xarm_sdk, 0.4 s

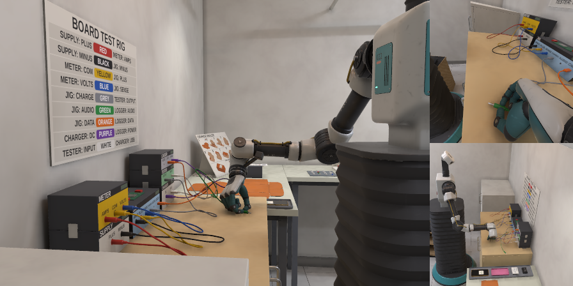R 372 -328 865, -33 28 -90, 65 76 0, 0, tips 18 35 106, 19 54 107, 7 43 67, -10 40 59, -21 40 54. Base. Camera 438 842 1198, 2 -100 -8, -100 -2 -1
arm.set_servo_cartesian([371.7, -328.2, 865.3, 180.0, -25.8, 139.3])
arm.set_gripper_position(0)
arm.move_thumb(18.4, 35.5, 105.5)
arm.move_index(18.8, 54.5, 106.9)
arm.move_middle(6.6, 43.4, 66.9)
arm.move_ring(-9.7, 39.9, 59.2)
arm.move_little(-21.1, 39.6, 53.8)
base.move(0.0, 0.0, 0.0)

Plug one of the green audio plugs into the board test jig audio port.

arm.set_servo_cartesian([371.4, -327.6, 878.3, 180.1, -26.0, 139.1])
arm.move_thumb(18.2, 41.6, 102.8)
arm.move_index(19.8, 49.5, 104.5)
arm.move_middle(6.6, 44.5, 63.2)
arm.move_ring(-9.7, 40.8, 57.0)
arm.move_little(-21.4, 41.3, 50.7)
base.move(0.0, 0.2, 0.0)
